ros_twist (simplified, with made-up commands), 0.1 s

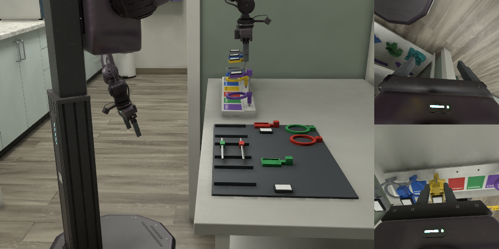R 612 -31 977, 3 -2 -100, -54 -84 0, 35. L 221 269 637, 30 0 -96, 0 100 0, 110. Base. Camera -431 -1476 1305, 44 83 -33, 88 -47 -1

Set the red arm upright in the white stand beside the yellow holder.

right_twist: {linear: {x: -0.007, y: -0.014, z: 0.098}, angular: {x: 0.07, y: 0.04, z: 0.00}}
right_gripper: {position: 0.032}
left_twist: {linear: {x: 0.000, y: 0.000, z: 0.000}, angular: {x: 0.00, y: 0.00, z: 0.00}}
left_gripper: {position: 0.110}
cmd_vel: {linear: {x: 0.000, y: 0.000}, angular: {z: 0.00}}
